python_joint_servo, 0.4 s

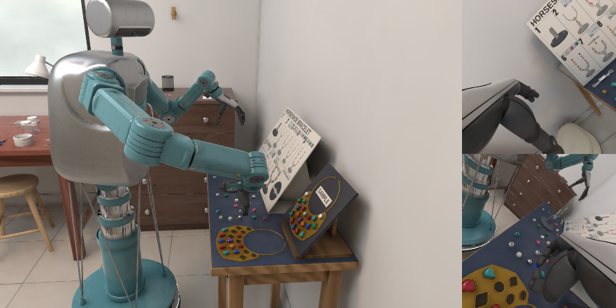R joints 77 59 -90 77 123 -62 -87, 478 -321 41, 1 0 -100, 1 100 0, 1, tips 17 34 107, 18 56 108, 6 43 66. L joints 30 34 -10 126 30 -101 27, 479 279 158, 0 0 -100, -100 0 0, 96, tips 15 12 123, 21 -106 124, 4 -106 125. Torso joints 300. Base. Camera 360 -1212 581, 8 93 -36, 100 -8 2
right.servo_j([1.340, 1.029, -1.579, 1.345, 2.149, -1.075, -1.521])
right.gripper.move(0.001)
right.move_thumb(0.017, 0.034, 0.107)
right.move_index(0.018, 0.056, 0.108)
right.move_middle(0.006, 0.043, 0.066)
left.servo_j([0.519, 0.598, -0.167, 2.198, 0.527, -1.761, 0.467])
left.gripper.move(0.096)
left.move_thumb(0.015, 0.012, 0.123)
left.move_index(0.021, -0.106, 0.124)
left.move_middle(0.004, -0.106, 0.125)
torso.move(0.300)
base.move(0.000, 0.000, 0.000)

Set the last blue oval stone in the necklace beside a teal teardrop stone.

right.servo_j([1.248, 1.114, -1.553, 1.321, 2.184, -1.085, -1.650])
right.gripper.move(0.000)
right.move_thumb(0.018, 0.037, 0.105)
right.move_index(0.019, 0.053, 0.106)
right.move_middle(0.007, 0.045, 0.065)
left.servo_j([0.520, 0.598, -0.168, 2.197, 0.527, -1.762, 0.467])
